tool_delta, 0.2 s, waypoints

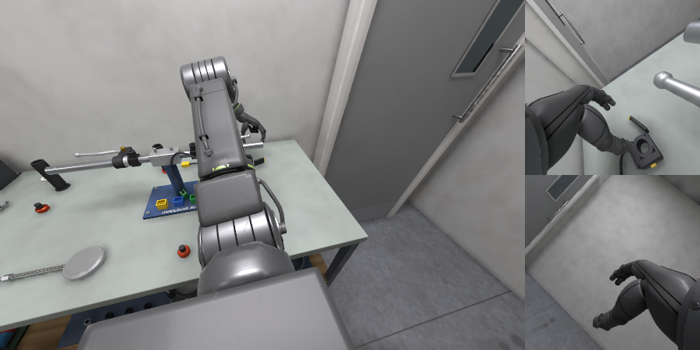R 494 310 -266, 56 77 30, 68 -64 36, 65, tips 13 0 105, 20 78 105, 5 78 105, -8 34 55, -18 33 50. L -38 359 647, 6 98 -17, -97 2 -23, 63, tips 13 -2 104, 20 -78 106, 5 -77 105, -8 -34 55, -18 -33 50. Base. Head 77 40. Camera 470, 0 65 76, 100 0 0

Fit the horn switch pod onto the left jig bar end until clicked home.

R500500500500500500501t500499500m500500500r500500499l501500499 L496533528496499503501t500500500i500500500m500500500r500500500l500500500 B500500500 E500500
